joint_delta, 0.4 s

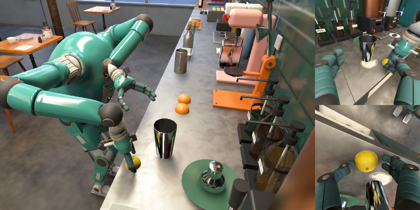R joints -20 105 32 99 -70 68 72, 425 -484 19, 17 15 -97, -47 88 6, 64, tips 0 -39 145, 12 41 146, -12 42 146. L joints 142 6 -93 100 -146 71 24, 409 -313 166, 75 -58 -32, -61 -79 0, 112, tips 0 65 145, 12 -64 146, -12 -64 147. Torso joints 426. Camera 623 -965 611, -18 81 -56, 98 22 1

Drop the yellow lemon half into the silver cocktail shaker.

R500502496494510500492491t500505501i500494500m500494500 L501501501500501500499501t500499500i500499500m500500500
